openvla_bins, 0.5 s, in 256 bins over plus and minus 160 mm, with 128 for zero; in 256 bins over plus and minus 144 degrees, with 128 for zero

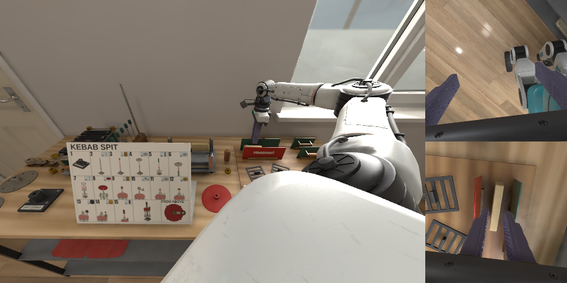R 218 -12 740, 0 79 61, 6 -61 79, 26. L -312 276 -36, 0 79 61, 61 -48 62, 128. Base. Head -52 38. Camera 561, 0 -79 -61

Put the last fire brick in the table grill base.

128 158 151 128 128 128 51 128 128 128 128 128 128 255 128 128 128 128 128
